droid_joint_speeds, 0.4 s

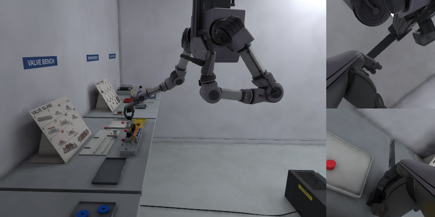R joints -2 35 61 26 -29 21, 397 -622 25, 0 0 -100, 87 -49 0, 23, tips 15 27 124, 22 65 126, 5 65 125, -11 41 61, -27 37 56. L joints -40 11 137 7 69 5, 244 277 573, 76 -17 62, 61 -13 -78, 96, tips 15 12 123, 26 -105 124, 5 -106 125, -16 -106 122, -40 -102 103. Torso joints 668. Base. Camera 624 1193 545, -26 -93 -24, -96 27 1

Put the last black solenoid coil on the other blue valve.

[-0.03, 0.02, 0.05, -0.01, -0.02, 0.04, 0.92, 0.000, 0.000, 0.000, 0.000, 0.000, 0.000, 0.000, 0.000, 0.000, 0.000, 0.001, -0.007, 0.000, 0.003, -0.005, 0.00, 0.00, 0.00, 0.00, 0.00, 0.00, 0.00, 0.000, 0.000, 0.000, 0.000, 0.000, 0.000, 0.000, 0.000, 0.000, 0.000, 0.000, 0.000, 0.000, 0.000, 0.000, 0.000, 0.000, 0.000, 0.000]
